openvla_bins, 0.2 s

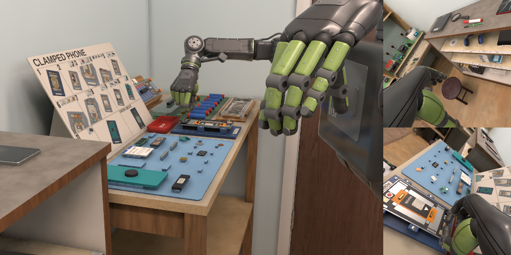R -8 -47 1312, 1 96 28, -31 27 -91, 0, tips 18 35 106, 19 55 108, 6 45 64, -10 41 58, -22 41 52. L 126 -18 443, -1 96 29, 81 -16 56, 96, tips 15 12 123, 21 -106 124, 4 -106 125, -13 -107 122, -28 -104 102. Base. Camera 388, 1 -96 -29

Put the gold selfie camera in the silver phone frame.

126 136 136 128 128 128 0 128 128 128 128 128 128 128 128 128 128 128 128 128 128 128 128 128 128 128 128 128 255 128 128 128 128 128 128 128 128 128 128 128 128 128 128 128 128 128 128
